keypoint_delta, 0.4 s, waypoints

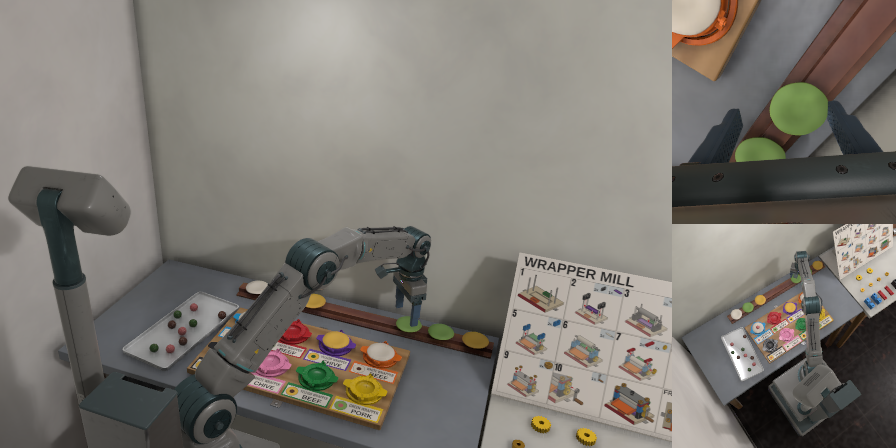R 231 988 1375, 0 100 -1, -34 1 94, 81. Base. Camera 1071, 2 46 89, 100 -3 0

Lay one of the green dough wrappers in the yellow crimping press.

R514516521501500502501499502 B500500500
